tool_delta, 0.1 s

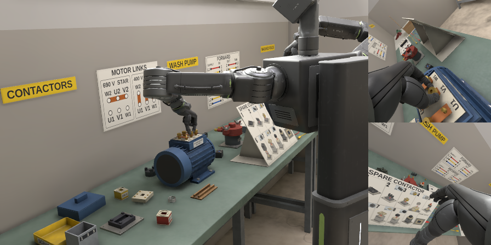R 469 167 1652, 0 100 0, -50 0 86, 81, tips 13 -10 103, 18 89 104, 3 90 105, -11 90 102, -24 88 86. L 3 400 1489, -2 100 -1, -64 -2 -77, 4, tips 15 -28 104, 13 -53 105, 6 -37 54, -8 -34 49, -18 -34 44. Base. Camera 599, -2 23 97, 100 7 0

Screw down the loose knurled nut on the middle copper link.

R501501500500500500500 L498498498503499572496t498490496i502515495m500499499r500499499l500499499 B500500500
